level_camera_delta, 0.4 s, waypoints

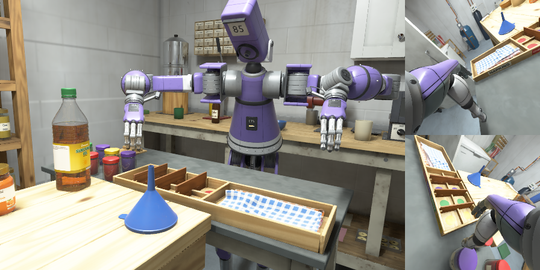R -214 213 956, 0 100 0, 14 0 -99, 69, tips 15 5 124, 21 89 126, 4 88 125, -12 89 121. L 365 171 823, -3 100 -8, 39 9 92, 96, tips 15 12 123, 21 -106 124, 4 -106 125, -12 -107 121. Base. Camera 333, 0 18 98, 100 -3 0

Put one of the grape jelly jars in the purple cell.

R469505536500556500501t500500500i500500500m500500500r500500500 L500500500t500500500i500500500m500500500r500500500 B500500500
